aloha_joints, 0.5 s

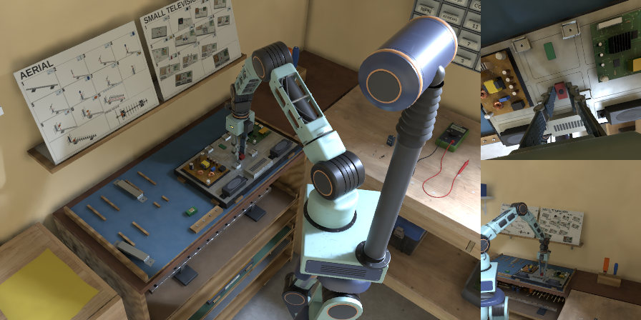R joints 48 54 -10 89 14 37 -32, 349 -449 60, 2 0 -100, -55 -83 -1, 29. Torso joints 440. Base. Camera 173 936 1299, 9 -73 -68, -99 -14 1
[0.838, 0.948, -0.172, 1.559, 0.253, 0.645, -0.556, 0.21, 0.440, 0.000, 0.000, 0.000]

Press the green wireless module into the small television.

[0.814, 0.891, -0.169, 1.600, 0.228, 0.657, -0.577, 0.25, 0.440, 0.000, 0.000, 0.000]
